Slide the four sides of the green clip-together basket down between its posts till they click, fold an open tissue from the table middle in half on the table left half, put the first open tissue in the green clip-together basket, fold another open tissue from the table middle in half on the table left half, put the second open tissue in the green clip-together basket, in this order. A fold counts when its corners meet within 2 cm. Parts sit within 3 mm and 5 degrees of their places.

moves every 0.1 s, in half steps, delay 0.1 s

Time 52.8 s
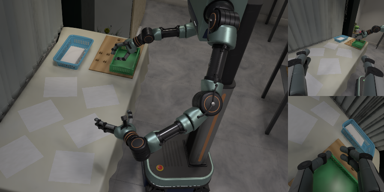C542 R487791651424565496453451574021t500480645i512518646m488518646e608733661 L494755492453523585588499548126t500575645i512426647m488426647e584713482

B522521517
B532531525
B539537530
B541539531
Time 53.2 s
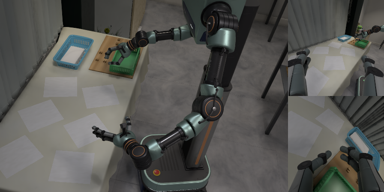C542 R479791639424565492450451572021t500480645i512518646m488518646e598733653 L492754480449524583585500552126t500575645i512426647m488426647e582713473

B537536528
R505498505500500500500 B530530523
B519519516
B508508507
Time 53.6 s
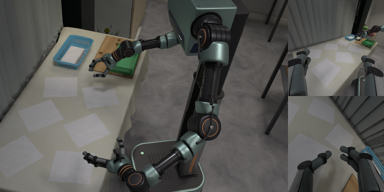C542 R459791606426566486444451566021t500480645i512518646m488518646e580733635 L487756450443523579580499559126t500575645i512426647m488426647e579713454

hold
hold
hold
hold
